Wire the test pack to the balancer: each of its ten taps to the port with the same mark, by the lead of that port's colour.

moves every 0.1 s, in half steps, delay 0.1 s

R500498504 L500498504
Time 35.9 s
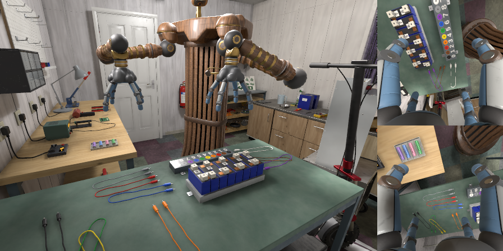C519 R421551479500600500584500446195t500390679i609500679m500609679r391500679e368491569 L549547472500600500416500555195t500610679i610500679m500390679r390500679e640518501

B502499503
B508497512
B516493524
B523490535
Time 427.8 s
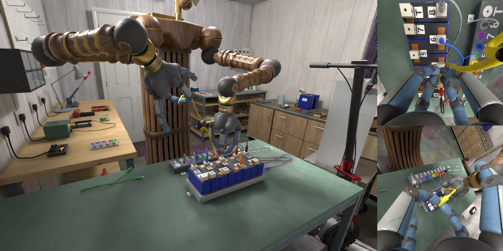C519 R494535418540571558581502441006t500487662i616500677m500513661r385500677e376491430 L541594439500600499405501531006t500512680i514501679m500486680r488499680e611507515

L500502504t500479487
L500496504
L500494506
L500494510t500481488i474499483m500527482r528501481
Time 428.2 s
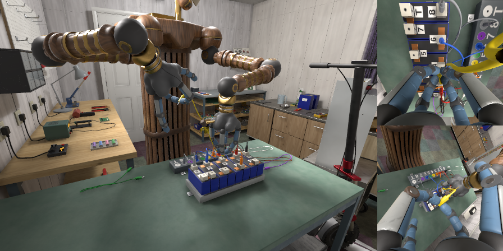C519 R495535418540571558581502441006t500487662i616500677m500513661r385500677e376491430 L541594439501600500405501531006t500512679i514501679m500486680r488499680e611507515

L500498510t500484491i479499487m500523486r523501485
L500502508
L500508506
L500510504
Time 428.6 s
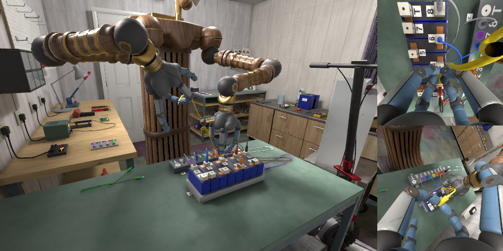C519 R494535418540571558581502441006t500487662i616500677m500513661r385500677e376491430 L541593440501600500405501531006t500512680i514501679m500486680r488499680e612507515

hold
Lt500483490i477499486m500524485r525501484
Lt500481489i474499484m500527483r527501482
Lt500479487i472499481m500529480r530501479
Li471499480m500531479r531501478
L500508502
L500514502
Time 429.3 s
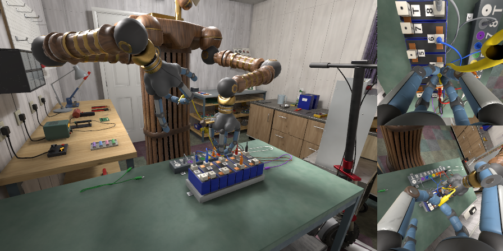C519 R494535418540571558581502441006t500487662i616500677m500513661r385500677e376491430 L541595440500600500405500531006t500512680i514501679m500486680r488499680e612508516

L500520502
L500522502
L500530504e492512496
L500534504
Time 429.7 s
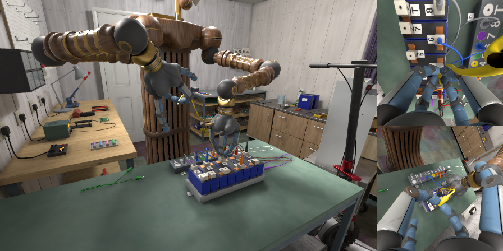C519 R494535418540571558581502441006t500487662i616500677m500513661r385500677e376491430 L541596440500600499405501531006t500512679i514501679m500487679r488499680e611509515

L500528502
hold
hold
hold
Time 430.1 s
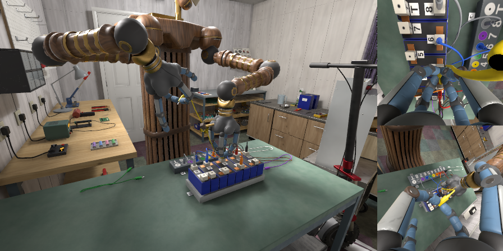C519 R494535419540571558581502441006t500487662i616500677m500513661r385500677e376491430 L541597440501600499405501531006t500512679i514501679m500487679r488499680e611509515

L500516504
L500506504
L500502502
L500498502
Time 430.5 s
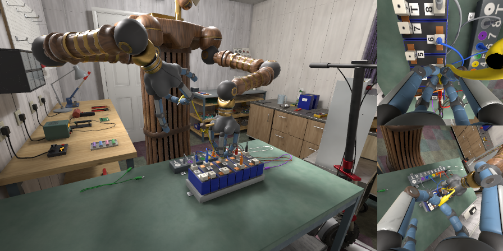C519 R495535418540571558581502441006t500487662i616500677m500513661r385500677e376491430 L541597440500600500405500531006t500512679i514501679m500487679r488499680e611509515

L500496504
L500494502
Lt500481489i474499484m500527483r528501482
Lt500480487i472499482m500529481r530501480
Lt500479487i471499481m500530480r531501479
Lr531501478
Lr530501479
L500500502t500487491i480499487m500521486r521501485
L500502502t500501496i497499495m500503495r502501494
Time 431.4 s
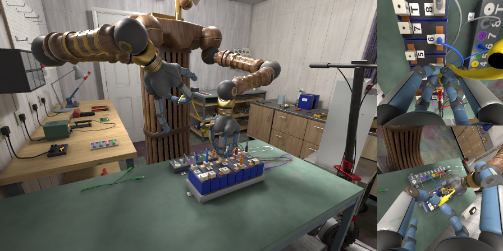C519 R494535418540571558581502441006t500487662i616500677m500513661r385500677e376491430 L541597440500600500405501531006t500512680i514501679m500486680r488499680e611509515

L500502504t500511499i509499499m500490499r489501498
L498498504t500512500i511499500m500488500r487501499
L498480504t500513502i512499501m500487501r487500501
L500466504t500509501i506500501m500494501e500478494
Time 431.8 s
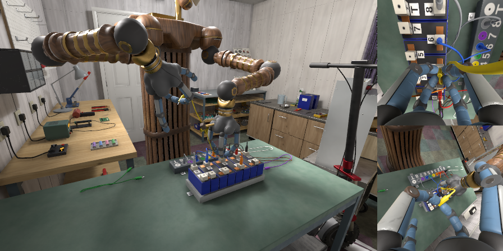C519 R494535418540571558581502441006t500487662i616500677m500513661r385500677e376491430 L541597440500600500405501531024t500522678i522500678m500478678r479500678e611510515

L502460504t500503501i502500501r498500501
L502458502t500498500i499500500m500501500
L500444502i499500500r502500500
L498428504e504466498
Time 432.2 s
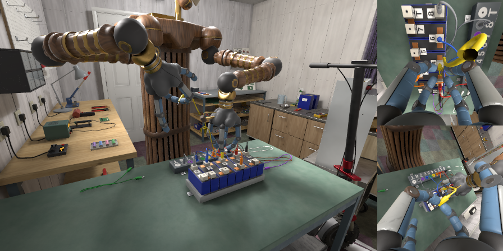C519 R494535418540571558581502441006t500487662i616500677m500513661r385500677e376491430 L541588440500600499405501531032t500526679i526500679m500475679r474500679e612505515

L494420510496506504500e510462504
L493422516492516506500e521468515
L487432529482532511500e538482534
L484442537471544515500e553494554
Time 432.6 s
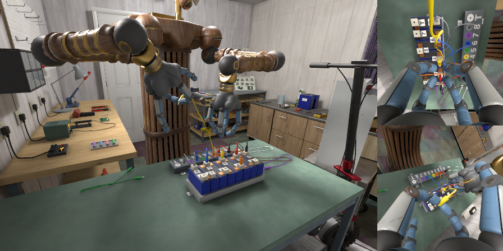C519 R494535418541571558581502441006t500487662i616500677m500513661r385500677e376491430 L539571442497600494408499539030t500525679i525500679m500475679r475500679e616497517

L480446539465550516500
R504498508 L480448541463550512500
R519498529 L478450541462550510500
R536500552e508502494 L476450539460548508500e543518566
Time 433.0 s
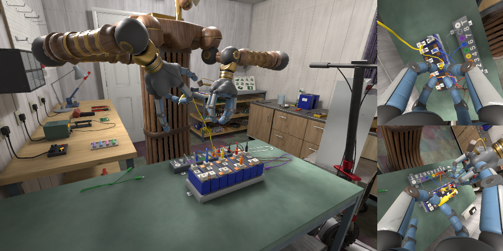C519 R495535419541571558581502441006t500487662i616500677m500513661r385500677e376491430 L534559449482594471429507570030t500525679i525500679m500475679r475500679e628497532

R547510568498500498500e511502487 L476450539458546504500e541518568
R553526574e515512487 L478450541456544502500e537518568
R549542568e521526483 L480454539458540500500e531522565
R543554558e519532487 L482460533462534500500e525524557
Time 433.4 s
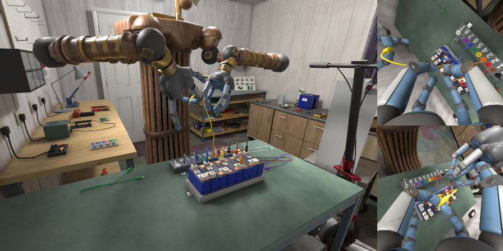C519 R506539434541571557581501441006t500487662i616500677m500513661r385500677e378492429 L528547457467581452456533584030t500525679i525500679m500475679r475500679e637500547

R539560554e519534487 L485470523470524499500e518516543
R537558554e523534487 L491480516480516499500e511512529
R536544552e525524485 L496490510490508498500e507506516
R538524552e525514483
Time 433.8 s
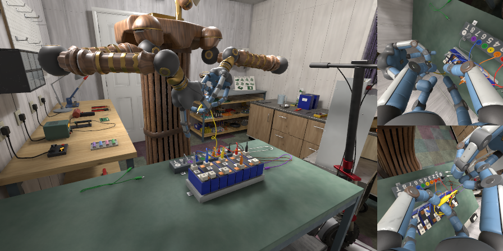C519 R514552446541571558581501441006t500487662i616500677m500513661r385500677e382499426 L525541461460571442471550582030t500525679i525500679m500475679r475500679e641503556

R534498548e527498481 L500500504
R528474541
R524464535
R521464531
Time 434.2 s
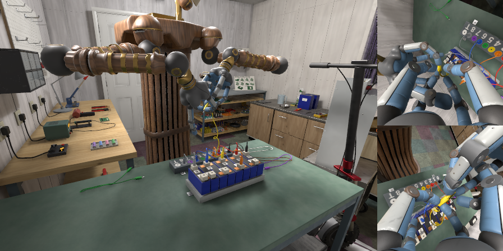C519 R521550455541571557581501441006t500487662i616500677m500513661r385500677e387499422 L525541461460571442471550582030t500525679i525500679m500475679r475500679e641503557

R513478519
hold
hold
hold
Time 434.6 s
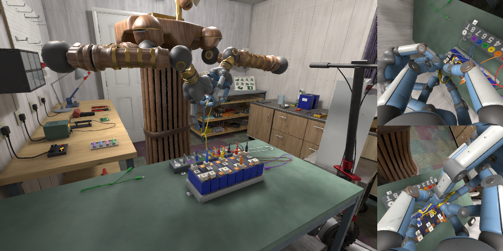C519 R523547458541571557581501441006t500487662i616500677m500513661r385500677e390496421 L525541461460571442471550582030t500525679i525500679m500475679r475500679e641503557

hold
Lt500498500i498500500m500502500r502500500
Lt500495500i495500500m500504500r505500500
Lm500504500
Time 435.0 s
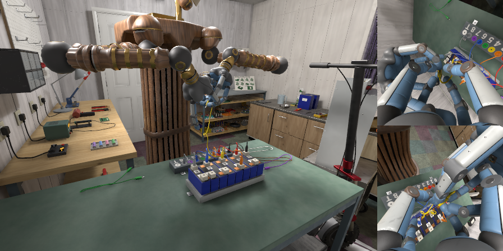C519 R523547458541571557581501441006t500487662i616500677m500513661r385500677e390496421 L525541461459571442471550582029t500524679i525500679m500475679r476500679e641503557

Lt500495500i495500500m500505500r505500500
Lt500495500i494500500m500505500r505500500
Lt500495500i494500499m500505500r505500500
Lt500495500i493500499m500506500r506500500
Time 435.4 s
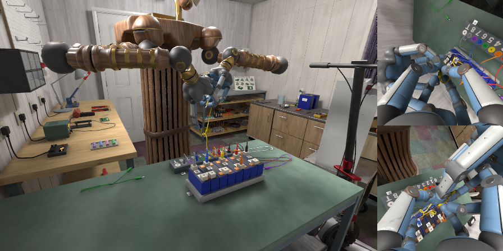C519 R523547458541571557581501441006t500487662i616500677m500513662r385500677e390497421 L525541461459571442471550582018t500518679i521500680m500480679r481500679e641503557

Lt500495500i492500499m500506500r506500500
Lt500495500i493500499m500507499r506500499
Lt500499500i492500499m500508499r501500499
Li490500498m500503499
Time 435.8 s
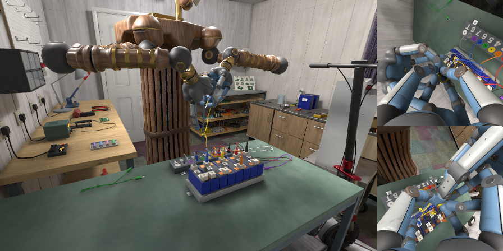C519 R523547458541571557581500441006t500487662i616500677m500513662r385500677e390497421 L525541461459571442471550582010t500513680i517499681m500484681r485500680e641503557

Lm500503498
Li489501499
Lt500495497i490501494m500510495r507500496
Lt500487493i480501487m500520489r518500490
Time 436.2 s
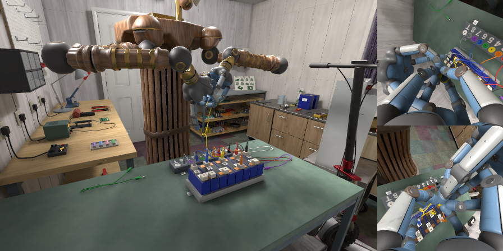C519 R523547458541571557581500441006t500487662i616500677m500513662r385500677e390497421 L525541461459571442471550582010t500514680i513499683m500484680r484500680e641503557

Lt500481489i471501478m500529482r528500483
Lt500479487i469501477m500531480r529500481
hold
hold
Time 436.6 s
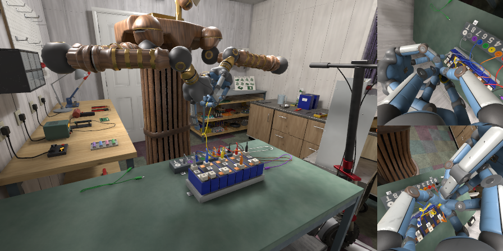C519 R523547458541571558581500441006t500487662i616500677m500513662r385500677e390497421 L525541461459571442471550582006t500512679i512498680m500487679r486500679e641504557

Rt500505496m501492494
Rt500501500m500499500
Rt500499500m500501500
Rt500498500m500501500
Rt500498499m500502499
Rt500497499m500502499
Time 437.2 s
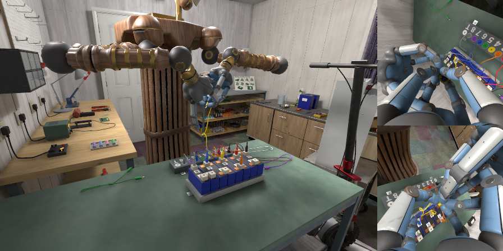C519 R523547458541571557581500441010t500485663i616500677m500515663r385500677e390497421 L525541461459571442471550582006t500512679i511499680m500487679r485501679e641503557

Rt500493499i511500494m500507499r488500494
Rt500493499i520500489m500508500r483500491
Rt500494500r483500491 Lt500485491i476501484m500524485r522499486
Rt500499500m500502501r484500489 Lt500486492i477501486m500523487r521499488
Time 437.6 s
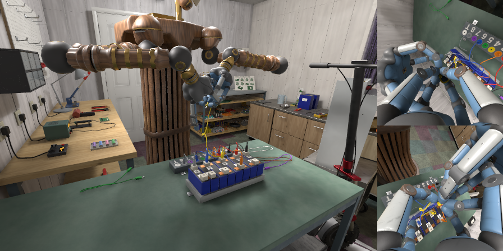C519 R523547458541571557581500441022t500479662i624500672m500520662r376500673e390496421 L525541461459571442471550582006t500512679i511499680m500487679r485501679e641503557

R498500502t500501501i520500486r485500489 Lt500484490i475501483m500525484r523499485
R496504498i521500484r488500491 Lt500482489i472501481m500528482r526499483
R494508494i522500483m500499500r492500494 Lt500480487i469501478m500530479r529499481
R492510492i520500483
